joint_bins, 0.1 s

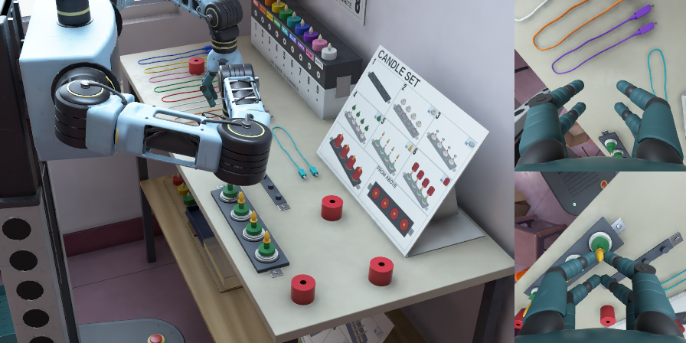R joints 81 24 -94 114 80 -86 28, 355 -19 79, 0 0 -100, 45 89 0, 6, tips 18 -12 130, 19 11 131, -19 7 128, -19 -6 128. L joints 80 75 -87 132 -96 87 44, 358 255 111, 0 0 -100, 97 -23 0, 44, tips 19 30 131, 19 -30 131, -19 -30 131, -19 30 131. Torso joints 678. Base. Camera 207 -1400 1015, 11 82 -56, 99 -14 0

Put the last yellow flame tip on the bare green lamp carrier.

127 128 127 127 126 129 127 0 128 128 128 128 128 128 128 128 128 128 128 128 128 128 128 128 128 128 128 99 128 128 128 128 128 128 128 128 128 128 128 128 128 128 128 128
